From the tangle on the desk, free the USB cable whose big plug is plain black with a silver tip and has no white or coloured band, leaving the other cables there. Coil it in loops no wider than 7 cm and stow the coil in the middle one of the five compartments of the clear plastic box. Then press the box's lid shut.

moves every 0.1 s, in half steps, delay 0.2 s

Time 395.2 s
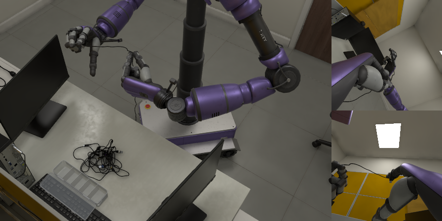C551 R412776553502511401479403489168t526482716i542682718m511683719r483570615l463568605e482783725 L469768551485484598598488513000t526429719i529408720m511421609r482425598l461427589e632757510

R496540518522500506500 L506460499503504496500
R499544531524500505500 L503458498501504497500
R502544540523500503500 L501462502501502497500
R508540548520498503500 L499468503503502496500
R515538551517498502500 L499472503e470500462
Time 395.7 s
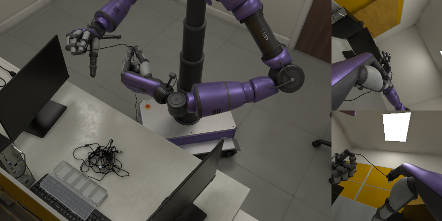C551 R412787558501529404482406472168t526482716i542683718m511683719r483570615l463568605e476780737 L469759551486485598598485511000t526429719i529408720m511421609r482425598l461427589e634752504

R520534553515498503500 L497474502502502499500
R527532552514498501500 L497476502502502499500
R533528550512498500500 L497480502502502499500
R536528548510498501500 L497484502
R538528547509500500500 L495488503503500498500
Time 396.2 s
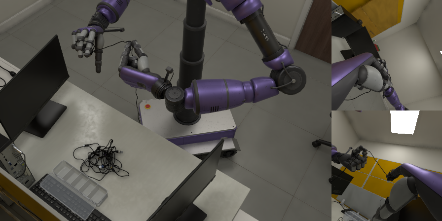C551 R417797572501543410483411458168t526482716i542683718m511683719r483570615l463568605e474778756 L468753552488484598598482509000t526429719i529408720m511421609r482425598l461427589e633750498

R540524547506500499500 L495490503503500496500
R544520546505498497500 L493492504501502497500
R544516546505498497500i499499500 L491492505
R544510546505500497500 L491494505500500500500
R548508544504500495500 L491494505501500497500
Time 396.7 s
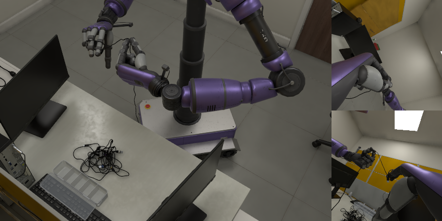C551 R429804586500550413481415451168t526482716i541682718m511683719r483570615l463568605e480776772 L465751553489482598598480507000t526429719i529408720m511421609r482425598l461427589e630749495

R544504537 L493494504
R533502527501500497500 L495496503
R523502517 L498498501
R517502509 L501498502
R512500505499498498500
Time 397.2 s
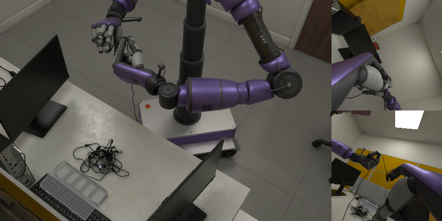C551 R437805594500552415478417449168t526482716i541683718m511683719r483570615l463568605e487776782 L463750554490482598598479506000t526429719i529408720m511421609r482425598l461427589e627750493

L503498501
hold
Ri501499500
Ri500498501
Ri500496501
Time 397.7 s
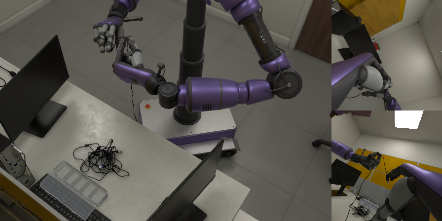C551 R438805594501552415478417449168t526482716i541682718m511683719r483570615l463568605e487775783 L462750554489482598597479507000t526429719i529408720m511421609r482425598l461427589e628749493

Ri500494502
hold
Ri500496501
Ri499496501
Ri499496501
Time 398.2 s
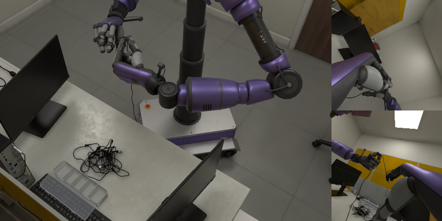C551 R438805594501552415478417449168t526482716i542677720m511683719r483570615l463568605e487775783 L462750554489482598597479507000t526429719i529408720m511421609r482425598l461427589e628749493

Ri499496501
hold
Ri499496501
Ri499496501
hold
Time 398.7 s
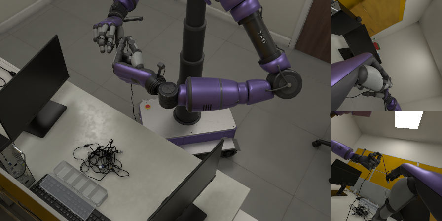C551 R438805594501552415478417449168t526482716i541674720m511683719r483570615l463568605e487775783 L462750554489482598597479507000t526429719i529408720m511421609r482425598l461427589e628749493

Ri500496501
Ri500496501
Ri500496501
Ri500496501
hold
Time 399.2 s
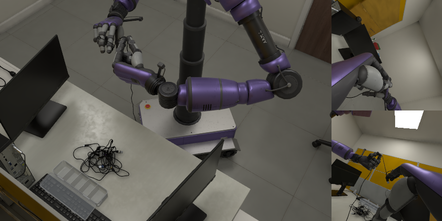C551 R438805594501552415478417449168t526482716i541673721m511683719r483570615l463568605e487775783 L462750554489483598597479507000t526429719i529408720m511421609r482425598l461427589e628749493

R504500503i499496501
R511500508 L500498500
R521500513501500497500i499496501 L498498501
R536502519501502497500m500501499 L497496504502500499500
R547502522501502497500 L496496505
R559504520500504496500 L493498504500502500500
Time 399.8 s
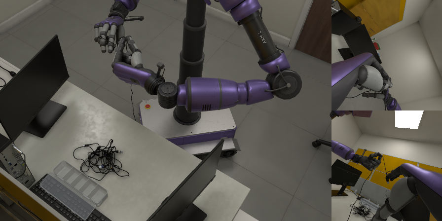C551 R442805596501553415477418448168t526482716i540672721m511683719r483570615l463568605e489775786 L461750554489482598597478507000t526429719i529408720m511421609r482425598l461427589e627750492

R564506517499504494500m500501500 L492500502
R570508511e556516501 L490502503499500498500
R570506507497502495500i500496501e555516497 L490502503
R573506503497502495500 L492504502
R571506499497504495500 L492506502501500497500
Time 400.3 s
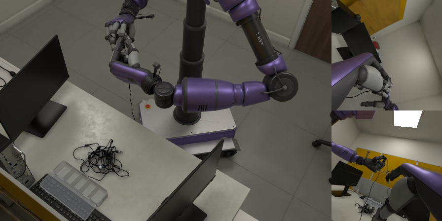C551 R458806600501553415471419449168t526482716i540673721m511683719r483570615l463568605e505777790 L458750556491482598597477505000t526429719i529408720m511421609r482425598l461427589e622751490

R571504495496504493500 L491508500
R572502489496502493500i501494501 L491506500
R571500483495502496500 L493506499
R570498482495502496500 L493506499
R568496478495502496500i501490503 L493508499500498500500e464510481
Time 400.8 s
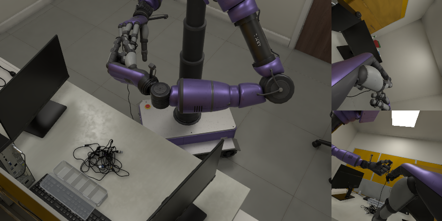C551 R475806597501551414464420452168t526482716i540675720m511683719r483570615l463568605e523781789 L456753557492481598597476503000t526429719i529408720m511421609r482425598l461427589e619752489

R566492475495502496500i501490503m499500501 L493508499e462508482
R563492474495502496500i501487504 L492506498e465512487
R546494484i502487503 L494504497500496500500e467512491
R526502497 Le471510489
Ri504486503 L494494494500496500500
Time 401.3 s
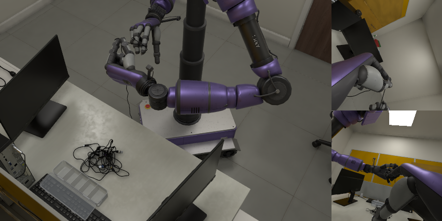C551 R488803590501549413457422455168t526482716i539678720m511683720r483570615l463568605e538784783 L455756558493481598597475502000t526429719i529409720m511421609r482425598l461427589e617753488

Ri505491502m500501499
Ri505493502m500502499 L495492491
R515508503i506494502
Ri506496501m500503499
Ri506496501
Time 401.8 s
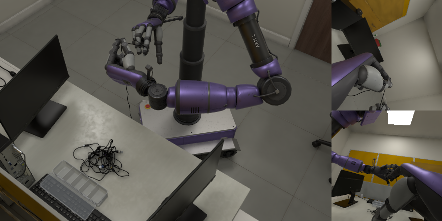C551 R489803590502549413456422455168t526482716i539676720m511682720r483570615l463568605e538784783 L455757558492482598597474503000t526429719i529409720m511421609r482425598l461427589e617752487

Ri505494502m500502499
R510502501498498505500i504493502
Ri503492502
Rm499500500
Ri502492502
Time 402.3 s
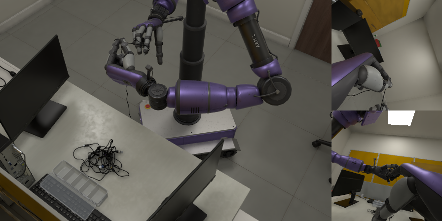C551 R489803590502549413456422455168t526482716i543682719m511684719r483570615l463568605e538784783 L454756558492482598597475503000t526429719i529408720m511421609r482425598l461427589e617752487

Ri502491502
Ri501489503m500499500
Ri501488504
Ri501485505
Ri501484504m500500501
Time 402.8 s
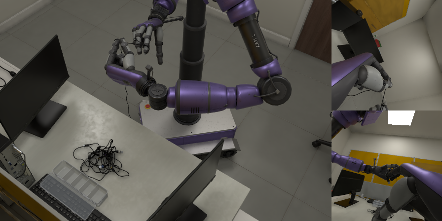C551 R489803590502549413457422455168t526482716i542681718m511684719r483570615l463568605e538784783 L454756558492482598597475503000t526429719i529408720m511421609r482425598l461427589e617753488

hold
R511504503
hold
Ri502488503
hold
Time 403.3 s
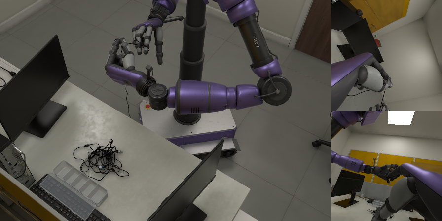C551 R489803590502549413456422455168t526482716i541676720m511683720r483570615l463568605e538784783 L454756558492482598597474503000t526429719i529409720m511421609r482425598l461427589e617752487

Rm500500499
L497496495
R505508502 L495502496495500503500
R499514503499496503500 L492510498488502507500
R490520503498496501500 L487518498482504508500
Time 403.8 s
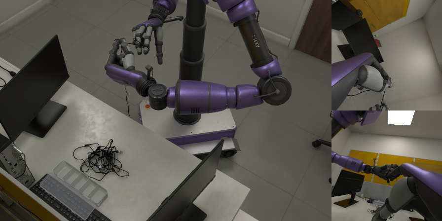C551 R489804590502549413457422455168t526482716i541675720m511682719r483570615l463568605e538784783 L454757558493483598597475503000t526429719i529408720m511421609r482425598l461427589e617752487

R483524503500496500500m499502500 L484524500477506508500
R481526504499496498500 L483524503474508507500
R481528506501496497500 L481526504473508508500
R480532509501496497500m499503499 L480528505471508509500
R480534509502498495500i501496501m499504499 L479530503471506509500
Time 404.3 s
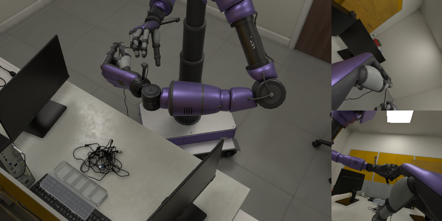C551 R484810591506549413455424454167t526482716i542669722m512681720r483570615l463568605e531784783 L450765559501502600598482499000t526429719i529408720m511421609r482425598l461427589e607751479

R479536512502498495500i501497501m498504499 L480528505473506508500
R481534511502498495500i501498500m498505499 L480528505473506508500
R481534511503498494500 L481528506471506509500
R481532511503498494500i500498500m498505499 L481530506470506508500
R484534512503498496500i500497501 L483530507470506508500
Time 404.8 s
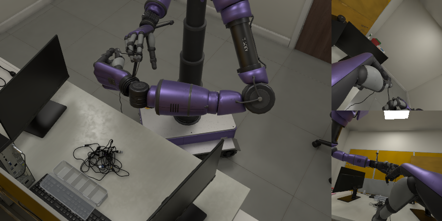C551 R479819594510549413452426453168t526482716i542669722m511682720r483570615l463568605e525784783 L445774560508523597599489495000t526429719i529408720m511421609r482425598l461427589e595749471

R486534512503498496500i500496502 L488528507471506509500
R491532512503498494500i500496501 L491528509471506509500
R496534514503498494500i500498500 L494528510473506508500
R499534514502498495500i501500500 L500528512473506508500
R500534516502498495500i501502499 L502530512472506511500
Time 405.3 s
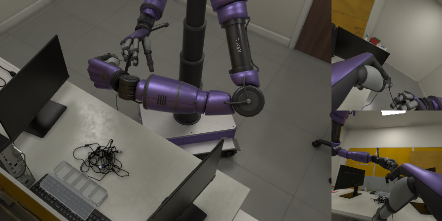C551 R475828597515550415449430450168t526482716i540669722m511683720r483570615l463568605e519783783 L440783562513547587599495488000t526429719i529408720m511421609r482425598l461427589e584744464

R502534515503498494500i501501500 L502530512472508511500
R502536515504498495500i501500500 L503530514473508508500
R501536518504498495500i501499500m500501499 L501530513473506508500
R501536518503498494500i500499500e479500491 L502530512474506510500
R504538519503498494500e478500489 L503530514474508510500
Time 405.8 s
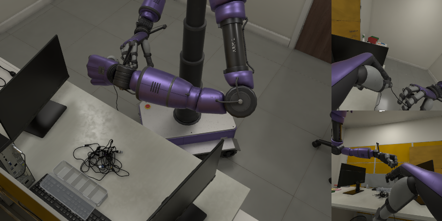C551 R475839601520550416446433448168t526482716i541672721m510685719r483570615l463568605e517783784 L440794565516569570598498480000t526429719i529408720m511421609r482425598l461427589e577741460

R504534516502498495500i500498501m500501500 L503530514475508509500
R502528512503498496500m500500501 L501522511480506509500
R500518509503498496500i500498501 L504514507486504508500
R503508505i500499500 L504506503493502504500
Rm499500500
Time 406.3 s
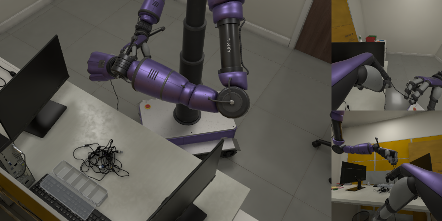C551 R475847605523549416444436447168t526482716i541672721m511684719r483570615l463568605e516783783 L439802567514582555596501474000t526429719i529408720m511421609r482425598l461427589e572743461

Ri501501499m499500499
R500498500
Rm500501499
Ri500497501
Ri500495502
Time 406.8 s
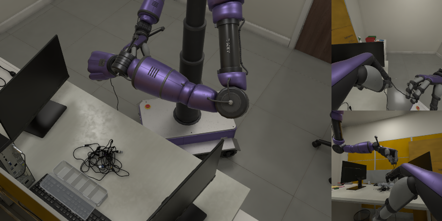C551 R475847606524550417444437446168t526482716i541673720m510683719r483570615l463568605e516782783 L439802567514583554596501473000t526429719i529408720m511421609r482425598l461427589e572743461

hold
Ri500499500
Rm500501500
Ri500501499
Rm500501500
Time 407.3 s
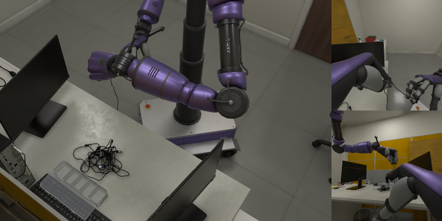C551 R475847606524550417444437446168t526482716i541671721m511683719r483570615l463568605e516782783 L439802567514583554596501473000t526429719i529408720m511421609r482425598l461427589e572743461

Ri500498501
Ri500496502
Ri500496501
Ri500499500
Ri501501499m499503500
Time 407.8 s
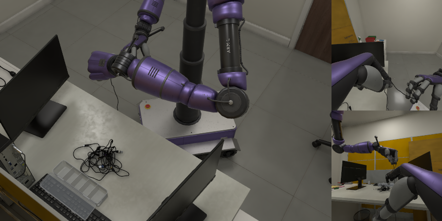C551 R475847606524550417444437446168t526482716i540672722m512682719r483570615l463568605e516782783 L439802567514583554596501473000t526429719i529408720m511421609r482425598l461427589e572743461

Ri502507498
Ri503510497m498506499
Ri503512496m497505499
Ri502513496
Ri502513496
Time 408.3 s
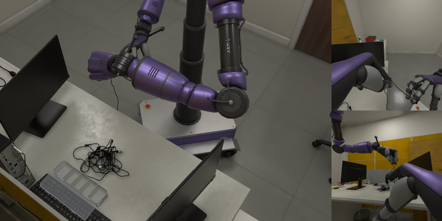C551 R475847606524550417444437446168t526482716i541672721m511683720r483570615l463568605e516782783 L439802567514583554596501473000t526429719i529408720m511421609r482425598l461427589e572743461

Ri502512496m499503499
Ri501510496m500501499
hold
Rm501499500
hold
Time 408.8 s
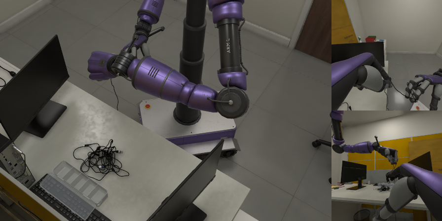C551 R475847606524550417444437446168t526482716i542683718m510686719r483570615l463568605e516782783 L439802567514583554596501473000t526429719i529408720m511421609r482425598l461427589e572743461

R504500500m501499500
R511500499500496500500
R516502496503492501500m500499500
R516504496503492501500m500499500
R519504496503490501500
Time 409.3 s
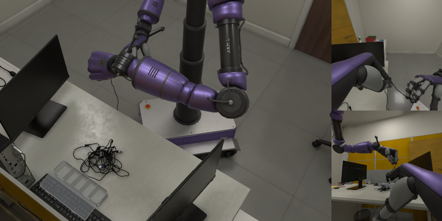C551 R476848605525550417445437445168t526482716i542682718m511684719r483570615l463568605e513782783 L440802567514583554596501473000t526429719i529408720m511421609r482425598l461427589e572743461

R516502496503490501500i500507498
R517502493503490501500
R515502494503490501500i500504499
R514500497503492501500i500497502
R508498498i500494502
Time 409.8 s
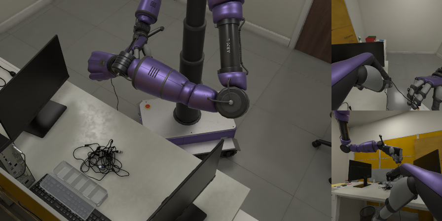C551 R481849603532553421450439439168t526482716i542689716m511684719r483570615l463568605e506781783 L439802567514583554596501473000t526429719i529408720m511421609r482425598l461427589e572743461

R504498500500498500500
hold
R503500501m500500501
Ri500506498
hold
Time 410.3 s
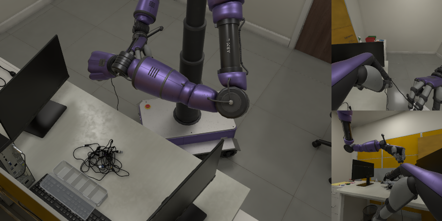C551 R482849603534553422452439437168t526482716i541678720m511683719r483570615l463568605e504780783 L439802567514583554596501473000t526429719i529408720m511421609r482425598l461427589e572743461

Ri501507498
R503500501i501505498
hold
Ri500499501
hold
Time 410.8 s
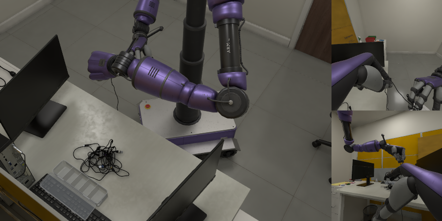C551 R482849603534553422452439437168t526482716i542685717m511683720r483570615l463568605e504781782 L439802567514583554596501473000t526429719i529408720m511421609r482425598l461427589e572743461

Ri500497501
hold
Rm500500499
Ri500504499
hold
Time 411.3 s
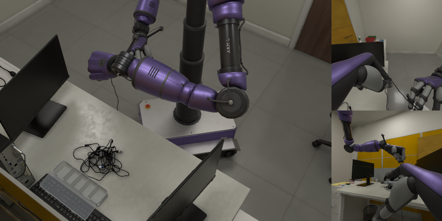C551 R482849603534553422452439437168t526482716i541680719m511683720r483570615l463568605e504781782 L439802567514583554596501473000t526429719i529408720m511421609r482425598l461427589e572743461

Ri500504499
hold
Ri500499500
hold
hold
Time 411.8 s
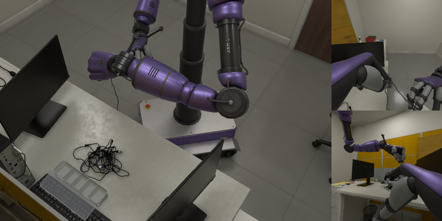C551 R482849603534553422452439437168t526482716i541682719m511683719r483570615l463568605e504781782 L439802567514583554596501473000t526429719i529408720m511421609r482425598l461427589e572743461

hold
Ri501507498m500500501
hold
Ri501508498
Ri501505498
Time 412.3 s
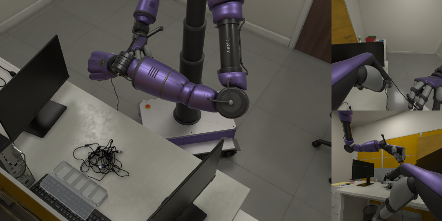C551 R482849603534553422452439437168t526482716i541682719m511683720r483570615l463568605e504781782 L439802567514583554596501473000t526429719i529408720m511421609r482425598l461427589e572743461

Ri501502499
Ri501500500
Ri500501500
Ri500503499m500500499
hold
